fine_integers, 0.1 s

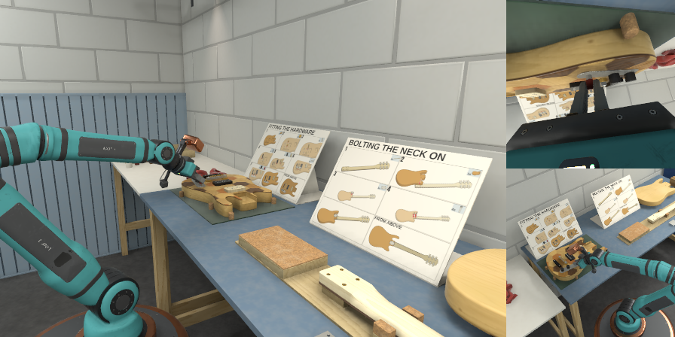R 447 78 76, 79 16 -60, -20 98 0, 12. Camera -194 -1032 405, 62 76 -22, 77 -63 0
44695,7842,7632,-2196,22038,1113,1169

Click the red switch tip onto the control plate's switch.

44899,7879,6733,-2203,22104,1111,0
